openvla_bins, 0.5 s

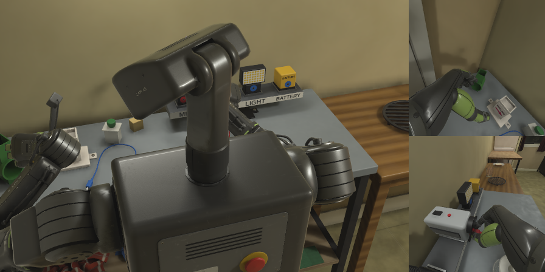R 55 -108 1474, -13 27 95, 98 -13 17, 0, tips 13 38 124, 16 57 125, 6 45 63, -10 43 56, -22 41 51. L -399 17 1176, -1 3 100, 100 -1 1, 82, tips 15 2 124, 21 -95 126, 4 -95 126, -12 -96 122, -28 -96 106. Base. Camera 926, 0 -79 -61

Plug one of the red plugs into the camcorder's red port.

132 130 126 128 128 128 0 128 128 128 128 128 128 128 128 128 128 128 128 128 128 128 128 128 129 128 128 128 218 128 128 128 128 128 128 128 128 128 128 128 128 128 128 128 128 128 128
